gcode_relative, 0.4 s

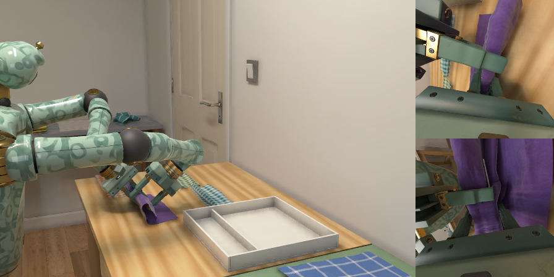R 506 -45 49, -73 10 -68, 68 0 -73, 57. L 515 -5 41, 64 -11 -76, -76 0 -65, 15. Base. Camera 189 -1307 521, 39 90 -21, 92 -40 -1

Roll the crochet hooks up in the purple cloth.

T1 G91 G1 X12.9 Y-3.2 Z10.4 A0.0 B0.1 C0.5 S61.4
T2 G91 G1 X-0.3 Y-0.9 Z-1.5 A0.0 B0.0 C0.0 S9.6
